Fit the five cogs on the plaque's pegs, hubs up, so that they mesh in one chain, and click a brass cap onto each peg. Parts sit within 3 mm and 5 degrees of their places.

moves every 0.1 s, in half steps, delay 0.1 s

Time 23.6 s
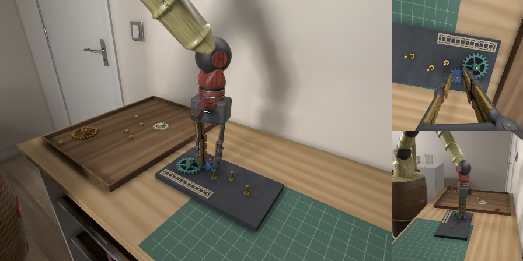C529 R509594388501600500410501543032e430456364

R474464533500504500500
R457470557500504500500
R445474576500506500500
R438478591500508500500
R432484595499508502500
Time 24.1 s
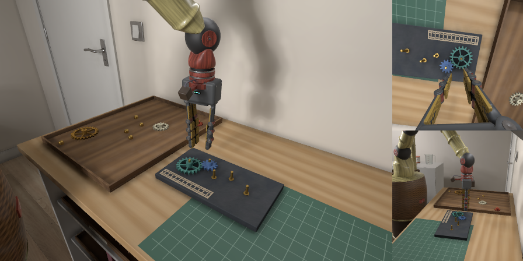C529 R500586401501600500412501547032e422451371

R432488595499508502500
R433492593500508500500
R433496593502508501500
R432498595502508501500
R433502593502508501500
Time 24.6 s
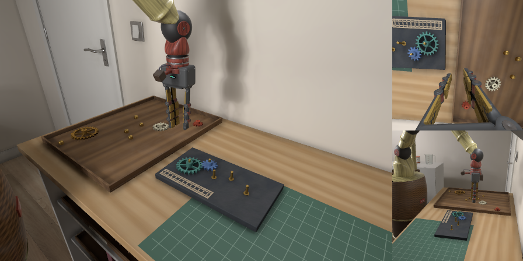C529 R483585426501600499416501554032e413449383

R435508592502508501500
R438514585502508501500
R445516574502508501500
R457518559502506501500
R470520540502506501500
